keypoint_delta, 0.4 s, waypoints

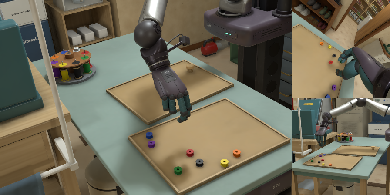R 34 588 895, 1 100 0, 46 0 -89, 29, tips 15 25 124, 24 69 125, 7 69 125, -10 41 66, -22 39 59. Base. Camera 1501, -5 51 86, 100 10 0

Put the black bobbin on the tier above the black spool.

R546558427491500500507500499t500500500i500500500m500501500r500500500l500500500 B500500500
